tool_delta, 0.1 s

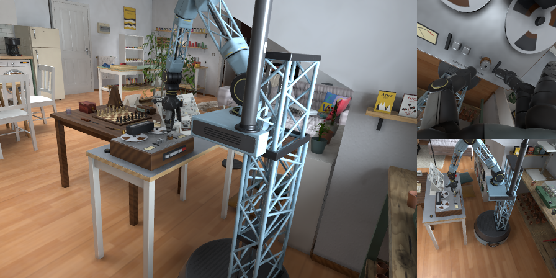R -180 452 1476, 0 100 0, 10 0 100, 40, tips 0 -34 176, 30 122 159, 0 29 178, -30 122 159. Base. Camera 630, 3 33 95, 100 -8 0

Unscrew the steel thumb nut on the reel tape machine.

R500499510500500513498t500503500i500502497m500500500r500502498 B500500500
